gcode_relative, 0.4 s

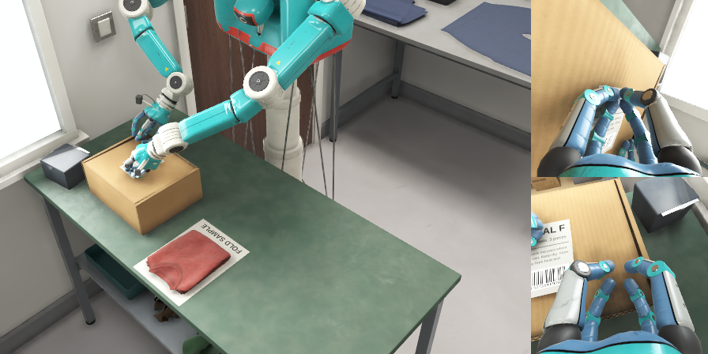R 488 -140 138, 72 -15 -68, -62 -59 -52, 21, tips 0 -18 123, 18 0 123, 0 17 123, -17 0 123. L 591 -29 133, 37 -63 -68, 85 -6 52, 4, tips 0 9 123, 8 0 123, 0 -8 123, -9 0 123. Base. Camera 1192 1290 1257, -50 -58 -64, -74 67 -3

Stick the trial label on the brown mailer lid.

T1 G91 G1 X-0.7 Y-0.5 Z-7.0 A-0.1 B0.5 C0.6 S21.8
T1 M100 (middle) 0.0 1.1 0.1
T2 G91 G1 X0.0 Y0.0 Z0.0 A0.0 B0.0 C0.0 S8.0
T2 M100 (index) 1.4 0.0 -0.2
